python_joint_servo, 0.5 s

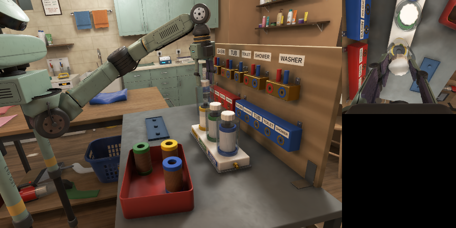R joints -36 118 83 53 72 110 -130, 828 58 257, 3 1 -100, -95 -30 -3, 42. Torso joints 618. Base. Camera 597 -746 435, 9 93 -35, 99 -13 -9
arm.servo_j([-0.622, 2.055, 1.442, 0.931, 1.256, 1.924, -2.276])
arm.gripper.move(0.042)
torso.move(0.618)
base.move(0.000, 0.000, 0.000)

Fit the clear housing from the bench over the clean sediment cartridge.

arm.servo_j([-0.656, 1.974, 1.472, 1.030, 1.267, 1.859, -2.299])
arm.gripper.move(0.033)
